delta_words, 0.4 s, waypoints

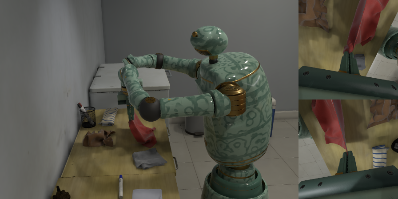R -103 570 1617, 1 100 1, -100 1 -4, 2. L -100 572 1407, 2 100 0, 100 -2 4, 2. Base. Camera 1482, -1 33 94, 100 3 0

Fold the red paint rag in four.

R left 25 down 25 tipaway 0 open 1 L left 25 down 25 near 1 tipaway 0 close 1 B500500500
